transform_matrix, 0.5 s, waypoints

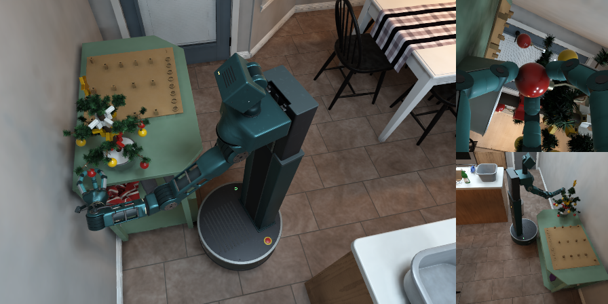R 599 -272 919, -14 -99 4, -11 6 99, 33, tips 0 -25 152, 22 12 153, -21 12 152. Base. Camera 407 507 2048, -27 -46 -85, -88 48 2
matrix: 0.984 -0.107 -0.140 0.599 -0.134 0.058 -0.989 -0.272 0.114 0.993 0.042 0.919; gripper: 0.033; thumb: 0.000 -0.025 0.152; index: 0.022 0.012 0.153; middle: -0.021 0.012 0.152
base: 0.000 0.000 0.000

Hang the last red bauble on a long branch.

matrix: 0.984 -0.107 -0.139 0.599 -0.134 0.056 -0.989 -0.272 0.114 0.993 0.041 0.919; gripper: 0.039; thumb: 0.000 -0.028 0.152; index: 0.024 0.014 0.153; middle: -0.024 0.014 0.153
